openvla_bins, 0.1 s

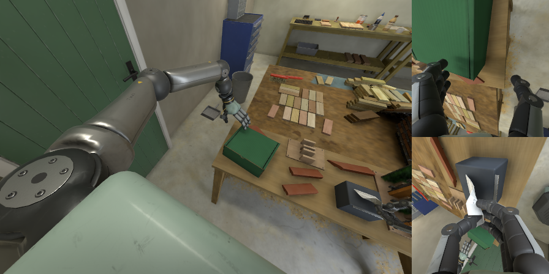R 627 251 477, -6 -1 100, -37 93 -2, 0, tips 0 -5 144, 23 2 144, 0 9 147, -23 3 145. L 171 -82 779, 39 66 64, -71 -23 67, 119, tips 0 69 145, 23 -67 147, 0 -67 147, -23 -67 147. Base. Camera 671, 0 -63 -77

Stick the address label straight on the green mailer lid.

126 112 122 119 125 131 0 128 128 128 128 128 128 128 128 128 128 128 128 128 128 128 128 128 128 240 128 128 128 128 128 128 128 128 128 128 128 128 128 128 128
